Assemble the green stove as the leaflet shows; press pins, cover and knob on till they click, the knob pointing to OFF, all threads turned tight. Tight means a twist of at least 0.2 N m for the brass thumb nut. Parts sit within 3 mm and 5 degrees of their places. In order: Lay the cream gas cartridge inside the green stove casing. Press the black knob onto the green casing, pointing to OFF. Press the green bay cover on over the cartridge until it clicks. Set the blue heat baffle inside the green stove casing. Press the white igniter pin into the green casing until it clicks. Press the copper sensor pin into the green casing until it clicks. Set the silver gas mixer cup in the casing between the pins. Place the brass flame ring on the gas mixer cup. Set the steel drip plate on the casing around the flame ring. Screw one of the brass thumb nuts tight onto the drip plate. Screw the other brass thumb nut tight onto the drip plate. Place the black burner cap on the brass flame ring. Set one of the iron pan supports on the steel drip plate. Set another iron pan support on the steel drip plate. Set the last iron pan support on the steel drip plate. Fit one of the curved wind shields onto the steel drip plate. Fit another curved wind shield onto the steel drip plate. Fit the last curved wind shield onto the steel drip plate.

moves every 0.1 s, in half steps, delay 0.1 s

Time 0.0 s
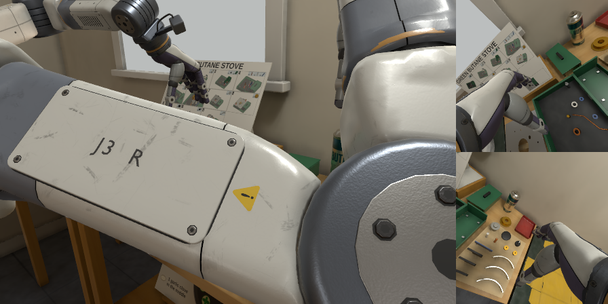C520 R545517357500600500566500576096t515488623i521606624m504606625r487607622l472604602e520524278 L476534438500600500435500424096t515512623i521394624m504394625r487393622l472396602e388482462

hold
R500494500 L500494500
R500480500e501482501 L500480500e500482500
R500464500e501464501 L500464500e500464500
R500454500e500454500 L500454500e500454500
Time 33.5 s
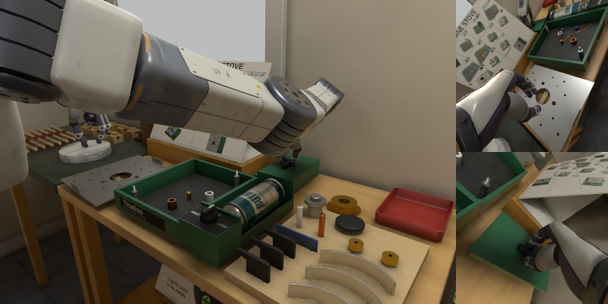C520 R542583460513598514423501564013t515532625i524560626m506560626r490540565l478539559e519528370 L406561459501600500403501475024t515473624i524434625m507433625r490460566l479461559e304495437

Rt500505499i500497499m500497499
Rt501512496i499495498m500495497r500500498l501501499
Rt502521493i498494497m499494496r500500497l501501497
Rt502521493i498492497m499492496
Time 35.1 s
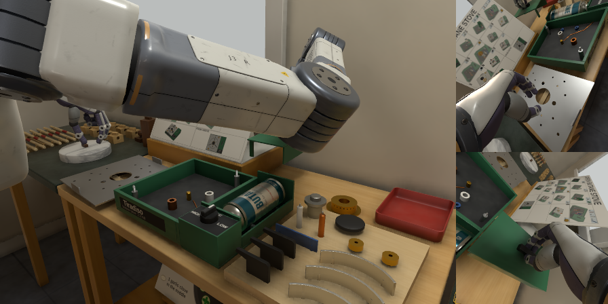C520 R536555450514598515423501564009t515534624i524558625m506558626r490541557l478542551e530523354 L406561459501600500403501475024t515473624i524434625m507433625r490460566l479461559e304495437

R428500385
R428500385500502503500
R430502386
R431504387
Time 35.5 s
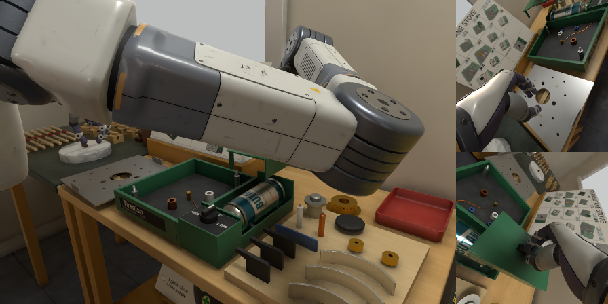C520 R521554425514598515424501565009t515534624i524558625m506558626r490542556l478542551e537524323 L406561459501600500403501475024t515473624i524434625m507433625r490460566l479461559e304495437

R443516407e506456400
R461534440499502501500e501470434
R483538472
R494526492
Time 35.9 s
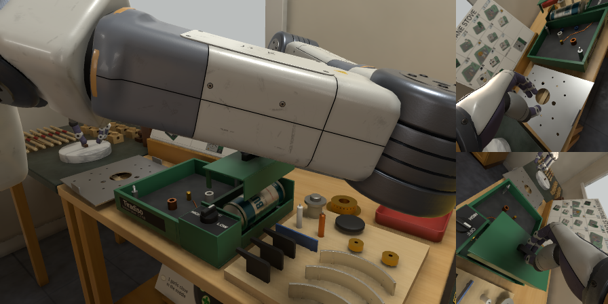C520 R512557409514598515425501566009t515534624i524558625m506558626r490542556l478542551e537518309 L406561459501600500403501475024t515473624i524434625m507433625r490460566l479461559e304495437

hold
hold
hold
hold
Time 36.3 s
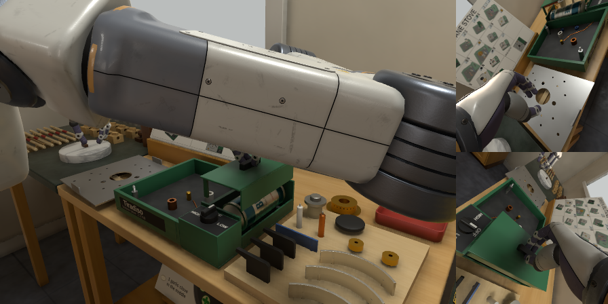C520 R511560408513598514425501566009t515534624i524558625m506558626r490542556l478542551e537518308 L406561459501600500403501475024t515473624i524434625m507433625r490460566l479461559e304495437

hold
R501504499
R503508497500500497500
R503510497
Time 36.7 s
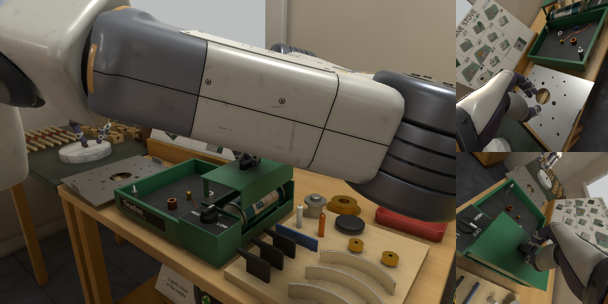C520 R511560408513598514425501566009t515534624i524558625m506558626r490542556l478542551e537518308 L406561459501600500403501475024t515473624i524434625m507433625r490460566l479461559e304495437

R501510499
R500512500
R500512500
R501510501
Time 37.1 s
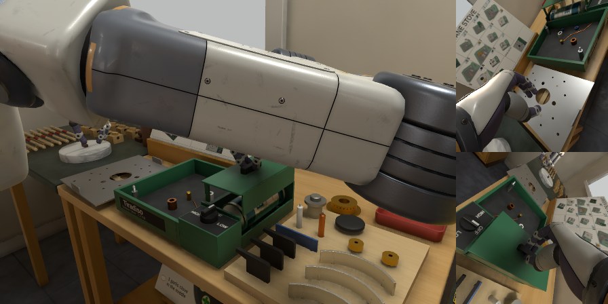C520 R511563408514598514425502566009t515534624i524558625m506558626r490542556l478542551e537519307 L406561459501600500403501475024t515473624i524434625m507433625r490460566l479461559e304495437

R501510501
R500510500
R500512500
R500512500
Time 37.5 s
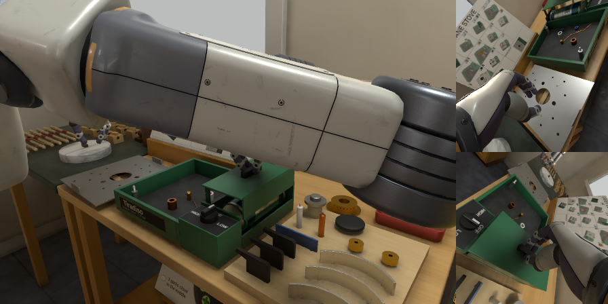C520 R512565408514598514425501566009t515534624i524558625m506558626r490542556l478542551e537519307 L406561459501600500403501475024t515473624i524434625m507433625r490460566l479461559e304495437

R500512500
R500510500
R500510500
R499510501
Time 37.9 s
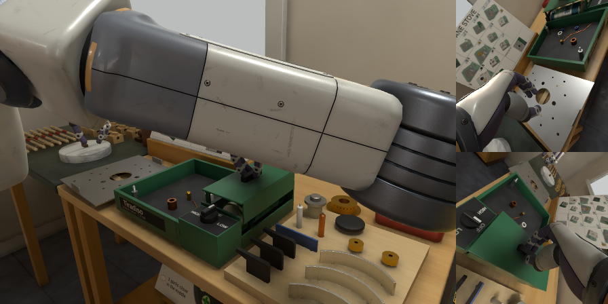C520 R512567408514598514425502566009t515534624i524558625m506558626r490542556l478542551e537520307 L406561459501600500403501475024t515473624i524434625m507433625r490460566l479461559e304495437

R497512500
R496512501
R497512503
R499510501
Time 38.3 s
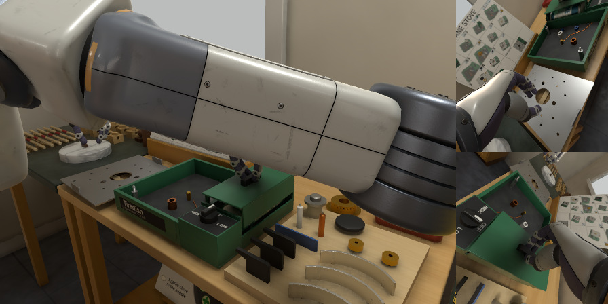C520 R511570408514598514425502566009t515534624i524558625m506558626r490542556l478542551e536521307 L406561459501600500403501475024t515473624i524434625m507433625r490460566l479461559e304495437

R500510500
R500510500
R500512500
R500512500
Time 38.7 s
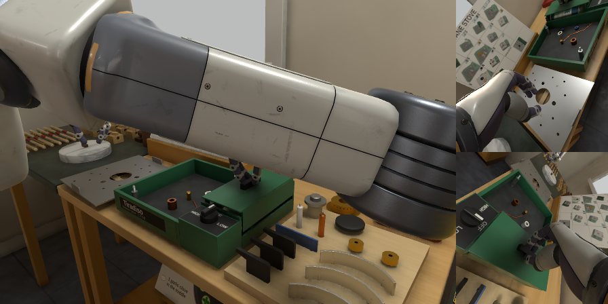C520 R511572408514598514425502566009t515534624i524558625m506558626r490542556l478542551e536522308 L406561459501600500403501475024t515473624i524434625m507433625r490460566l479461559e304495437

R500510500
R500506500
hold
hold
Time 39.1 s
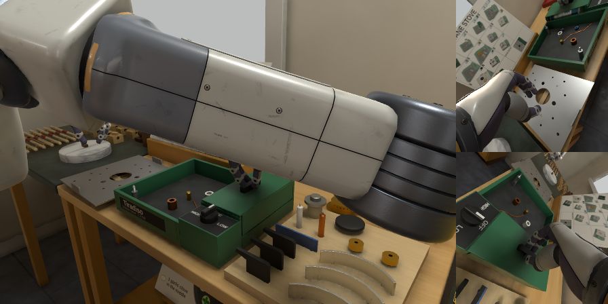C520 R511574408514598514425501566009t515534624i524557625m506558626r490542556l478542551e536523307 L406561459501600500403501475024t515473624i524434625m507433625r490460566l479461559e304495437

R500508500
R500514500t503525490i497488495m500488494r500501500
R500518500t503526489i497487495
R503524500t503527489
R503528500
R503532500
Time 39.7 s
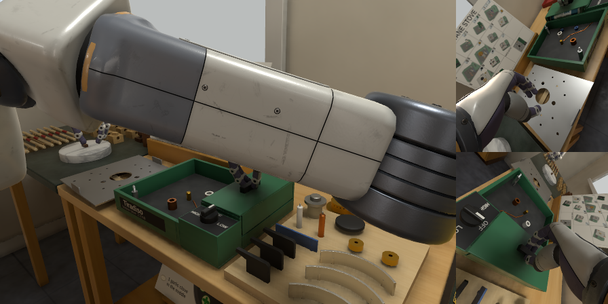C520 R511574408514598515425501566008t515533624i524556625m507557625r490543556l478542551e536523307 L406561458501600500403501475024t515473624i524434625m507433625r490460566l479461559e304495437

R503532500
R504532499
hold
hold
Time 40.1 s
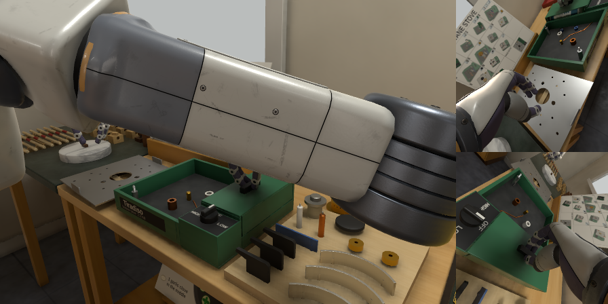C520 R511574408514598515425500566008t515533625i524556624m507556625r490543556l478542551e536523307 L406561458501600500403501475024t515473624i524434625m507433625r490460566l479461559e304495437

R504520499t501514495i499495498m499495497
R504508499t500501500i500500501m500499500
R503502500t500498500i500502500m500502500
R503496500t500496500i500504500m500504500
R503496500t500495500i500508500m500508500r500499502l500499501
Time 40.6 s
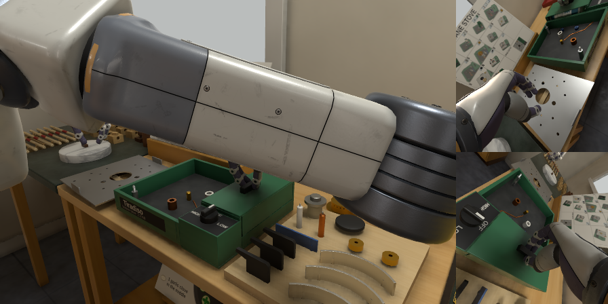C520 R511574408514598514425501566012t515531625i524557625m507558625r490543556l478542551e536523307 L406562459501600500403501475024t515473624i524434625m507433625r490460566l479461559e304495437

R501490499i500508500m500508500r500500504l501497503
R500474500t500499500i500505500m500505500r500499504l500499504
R503456497500496500500i500502500r500498507l500499503
R514456483497472503500l500501504
